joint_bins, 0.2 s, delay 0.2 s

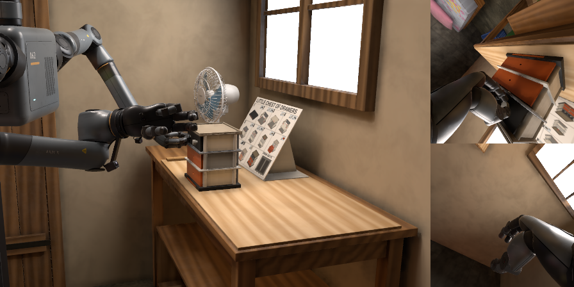R joints -1 73 -33 128 -52 -72 21, 518 -357 1098, 52 -85 12, 83 53 15, 50, tips 17 14 124, 27 80 125, 6 80 125, -13 40 67. L joints 43 102 -99 109 -94 -45 71, 489 397 922, 95 31 0, -29 88 38, 9, tips 18 -31 123, 25 -59 124, 6 -55 124, -13 -42 57. Torso joints 676. Base. Camera 590 -1274 1262, 1 98 -21, 100 0 1

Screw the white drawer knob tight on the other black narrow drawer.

128 128 128 128 128 128 128 133 128 128 128 128 128 128 128 128 128 128 128 128 128 128 128 128 128 128 128 36 128 132 129 128 125 129 128 125 129 128 128 128 128 128 128 128
